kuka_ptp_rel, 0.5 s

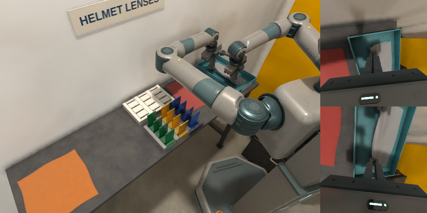R joints 100 8 -101 111 -88 98 -102, 501 -23 46, 15 -33 -93, 38 -85 36, 8. L joints 91 31 -92 98 -89 68 -89, 657 48 44, 14 -33 -93, 38 -85 36, 2. Torso joints 593. Base. Camera -247 659 829, 63 -18 -76, -26 -97 1

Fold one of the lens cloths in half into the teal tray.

R: PTP_REL {A1 -0.66, A2 -4.42, A3 -1.67, A4 -1.75, A5 -0.51, A6 1.50, A7 2.68}
R: GRIP(4.1)
L: PTP_REL {A1 -1.96, A2 3.76, A3 0.30, A4 3.54, A5 -2.26, A6 -3.45, A7 -0.16}
L: GRIP(1.4)
